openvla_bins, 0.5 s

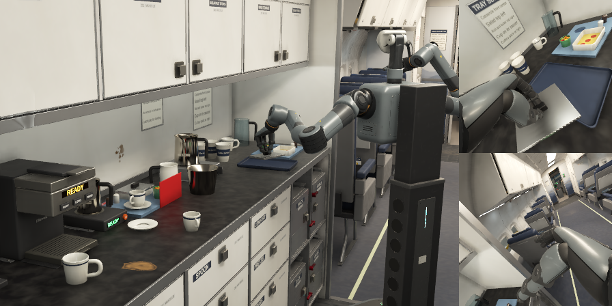R 797 -422 2895, -78 29 55, 53 -16 84, 96, tips 17 -13 122, 29 106 123, 6 107 125, -18 107 121. L 176 -11 2690, 9 95 29, 64 17 -75, 7, tips 17 -34 123, 25 -58 125, 6 -58 125, -13 -42 57. Base. Camera 664, 0 -98 -21

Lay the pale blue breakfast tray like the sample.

128 128 128 128 128 128 255 128 128 128 128 128 128 128 128 128 128 128 128 154 110 213 128 99 121 0 128 128 128 128 128 128 128 128 128 128 128 128 128 128 128
